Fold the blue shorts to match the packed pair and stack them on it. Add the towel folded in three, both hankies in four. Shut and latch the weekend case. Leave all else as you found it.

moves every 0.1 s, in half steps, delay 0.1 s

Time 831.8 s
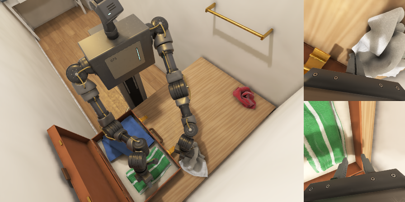C559 R455755263509590457567462436041e405728336 L507785302492598480592499460002e507701380

L506458521493502502500
L506458526490504502500
L503460534487504500500
L501464543486504498500
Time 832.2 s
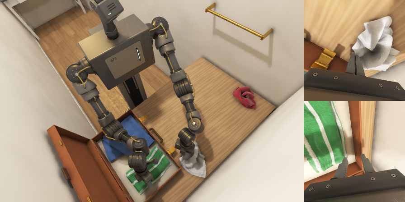C559 R455754263510590457567462436041e405728336 L508778305491596475591498459002e515709388

L498470548484504497500
L497476550484504497500
L496484551484506497500
L494492550484506497500
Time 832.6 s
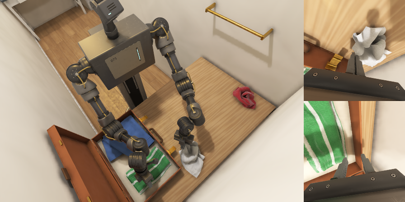C559 R455754263509590457567462436041e405728336 L508771316492593463590490457002e518722400

L496498551484508497500
L494502550484508497500
L494502550484508497500e514538573
L494506550486508498500e526532577
